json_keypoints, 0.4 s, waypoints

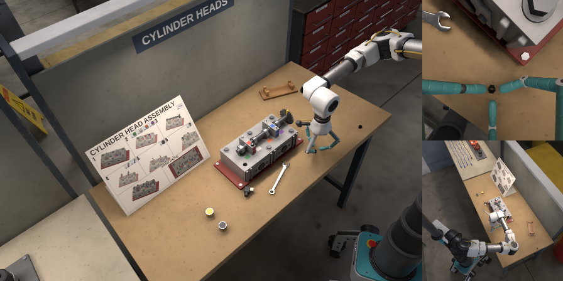R 430 -157 836, 0 0 -100, -30 -96 0, 26, tips 0 -19 167, 17 10 167, -17 9 168. Base. Camera 398 783 1952, 32 -58 -75, -92 -38 -10
{"arm": {"points": [430.0, -157.3, 956.4, 436.4, -135.3, 836.5, 422.9, -178.9, 836.4], "thumb": [0.0, -18.9, 167.4], "index": [16.9, 9.8, 167.3], "middle": [-16.8, 9.5, 167.5]}, "base": [0.0, 0.0, 0.000]}

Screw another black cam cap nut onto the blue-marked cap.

{"arm": {"points": [429.8, -157.0, 940.3, 436.3, -135.0, 820.3, 422.9, -178.5, 820.3], "thumb": [0.0, -19.1, 167.4], "index": [16.9, 9.9, 167.2], "middle": [-16.3, 9.7, 167.4]}, "base": [0.0, -0.1, 0.000]}
